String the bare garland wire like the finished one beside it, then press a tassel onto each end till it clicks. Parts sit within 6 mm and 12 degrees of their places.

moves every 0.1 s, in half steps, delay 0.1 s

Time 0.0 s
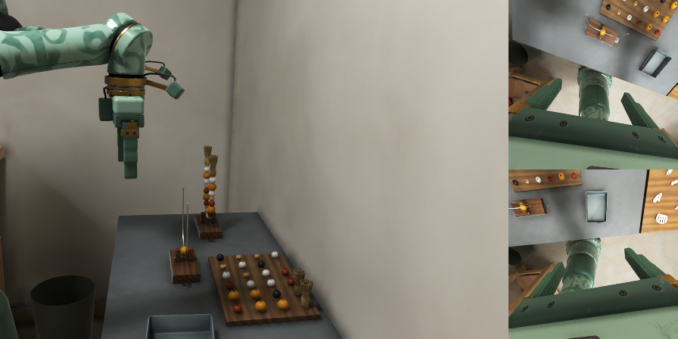C515 R447558450499600500534500406110e385506414 L432555524501600500535499406110e359502524

hold
R500504500 L500504500
R500516500e500516500 L500516500e500516500
R500532500e500534500 L498532499e500534500
R498546499e501544498 L498546499e498544499
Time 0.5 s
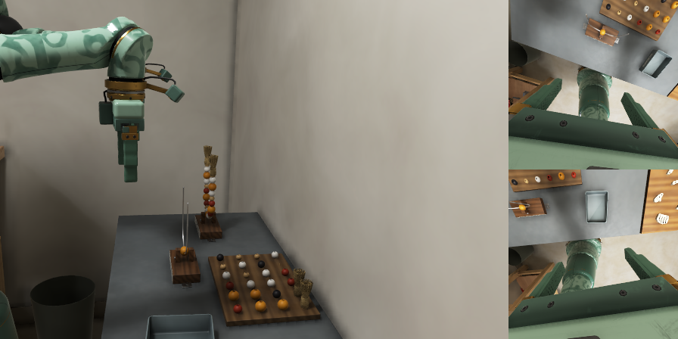C515 R447562450499600500534500406110e385510414 L432558524501600500535499406110e359505524

R500550500e501542496 L500552500e499544502
R501548498e501542498 L500550500e500542504
R500542500e500542500 L499542502e499542502
R497540501e500542500 L499538502e500542500
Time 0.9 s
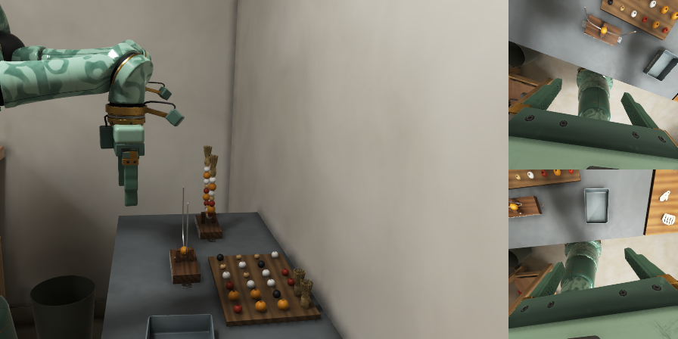C515 R447572450499600500534500406110e385519414 L432569524501600500535499406110e359515524

R497540501e500542500 L498540499e500542500
R500540500e500542500 L498540499e500542500
R500538500e499542502 L500538500e501542498
R500530500e499542504 L500530500e501542496
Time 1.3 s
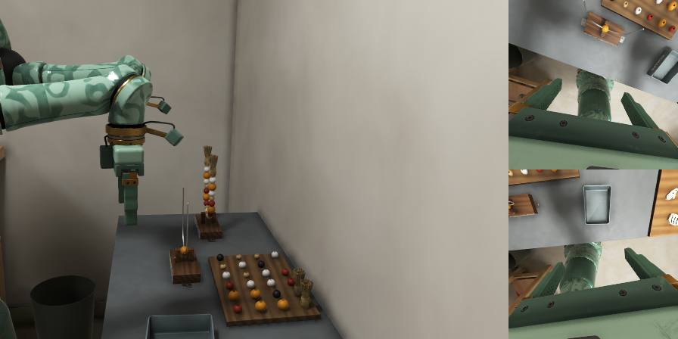C515 R447581450499600500534500406110e385528414 L432578524501600500535499406110e359524524

R500516500e499530504 L500516500e500530496
hold
hold
hold
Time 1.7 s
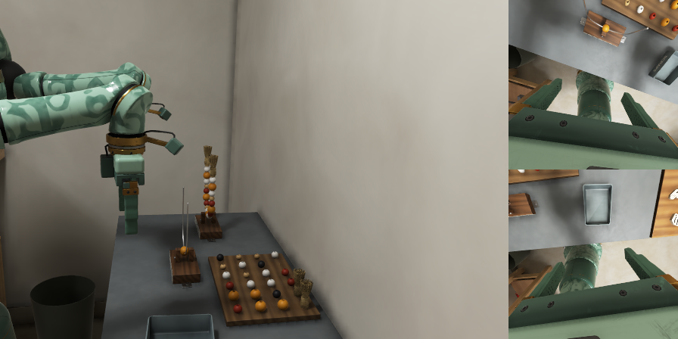C515 R447583450499600500534500406110e385532414 L432579524501600500535499406110e359527524

hold
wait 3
Re499508504 Le501506498
hold
hold
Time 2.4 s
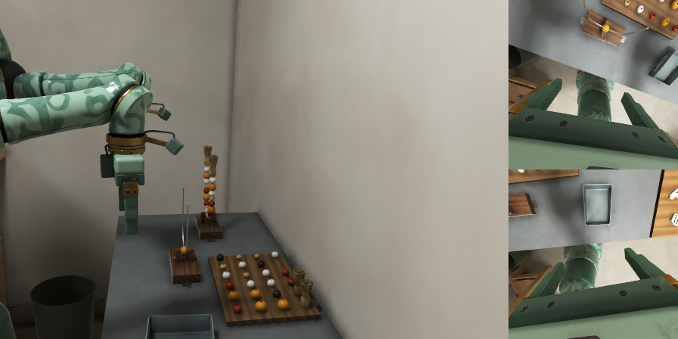C515 R447583450499600500534500406110e385532415 L432580524501600500535499406110e359528524

hold
hold
hold
L500500500e500500534
Le503496565
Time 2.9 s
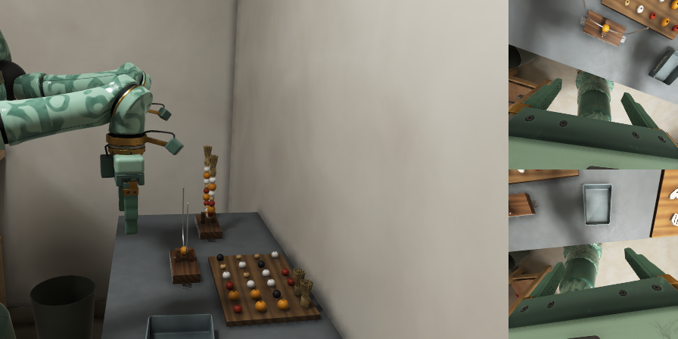C515 R447583450499600500534500406110e385532415 L432580524501600499535499406110e359528526

Le506492575
Le510486574
Le514480576
L500498500e517474573
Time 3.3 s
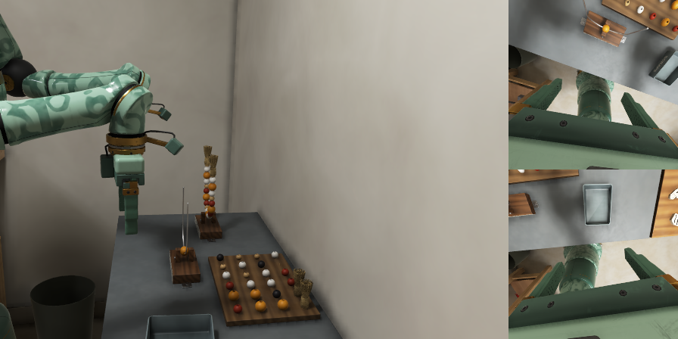C515 R447583450499600500534500406110e385532415 L432580524501600500534500406110e361525541

Le521468570
L501498503e525464565
Le528460562
Le530456556
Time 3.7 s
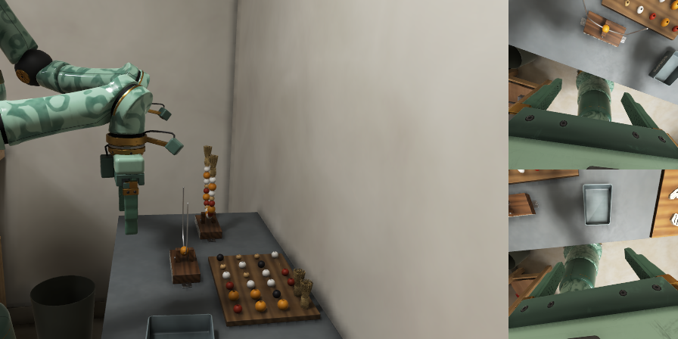C515 R447583450499600500534500406110e385532415 L432580524501600500534500406110e366518555

Le530452550
Re513496477 L499498502e522464532
Re532494450 L499500502500498500500e510484514
Re546488434
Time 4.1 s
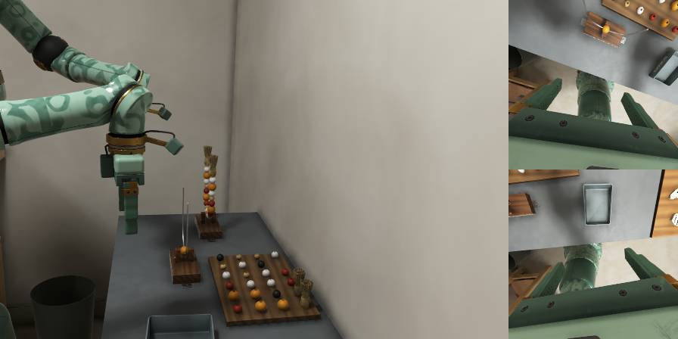C515 R447583451500600500534500406110e388532410 L432580524501600500534499406110e371511562

Re551482432
Re557474434
Re559468439
R500498500e561464446
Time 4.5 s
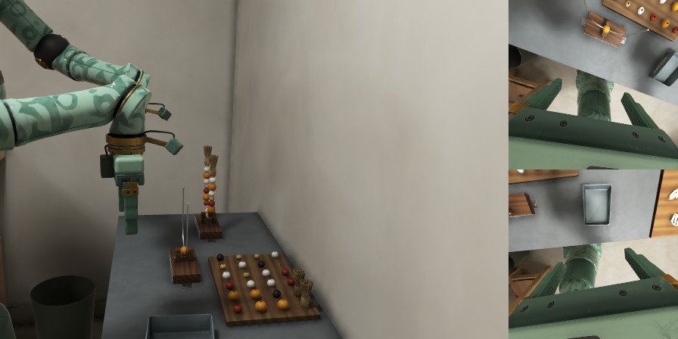C515 R447583450500600500534500406110e400527396 L432580524501600500535500406110e371511562

Re563460453
Re562456459
Re560454467
Re557452474
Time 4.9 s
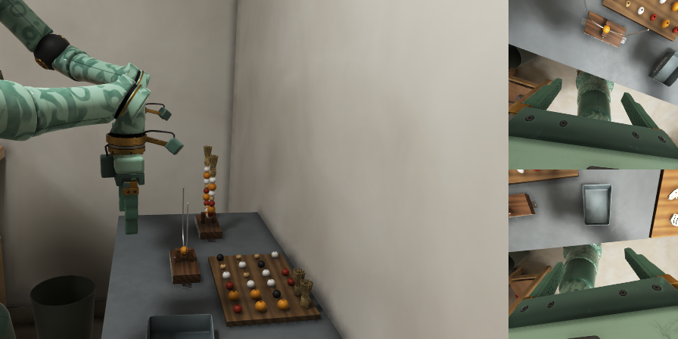C515 R447583450500600500534500406110e412518388 L432580524501600500535499406110e371511562

Re556450481
Re552450486 L497498501
R501490496e537462488 L495488507
R505476493e519474488 L490474515
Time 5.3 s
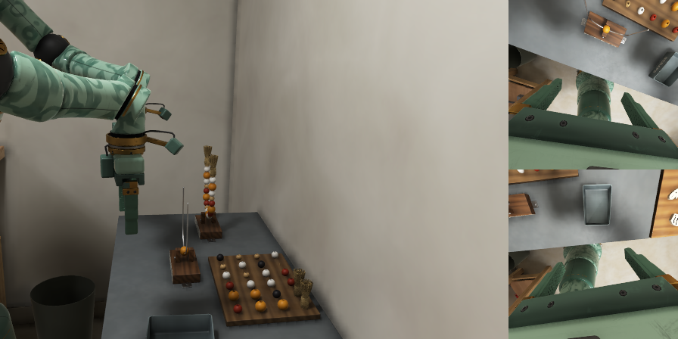C515 R447583450500600500534500406110e423508385 L432579524501600500535499406110e370511563

R508454490 L482454532
R515434484 L475434544
R519420479 L469420553
R521412478 L466414556
